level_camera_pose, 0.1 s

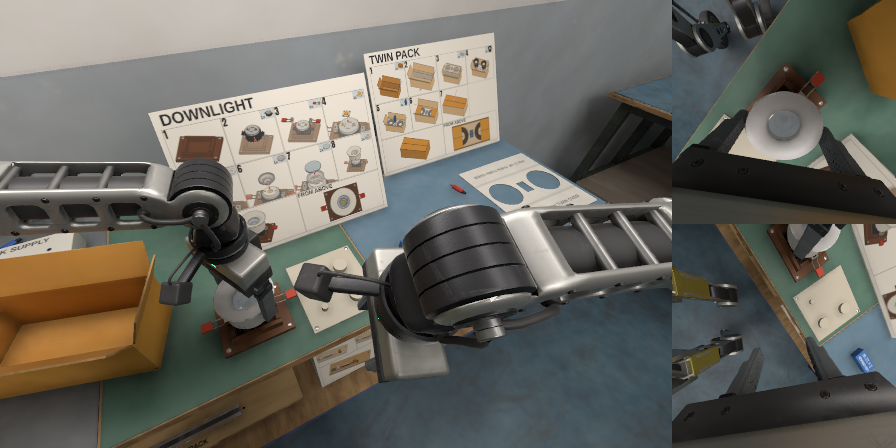R 43 351 160, -17 96 23, -9 -25 96, 58. L -145 425 256, 0 100 0, -82 0 57, 96. Base. Head 6 46. Camera 1305, 0 72 70, 100 0 0
R511588290483596523491475596058 L464606314500600500418500557096 B500500500 E500500

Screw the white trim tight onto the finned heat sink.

L464606314500600500418500557106
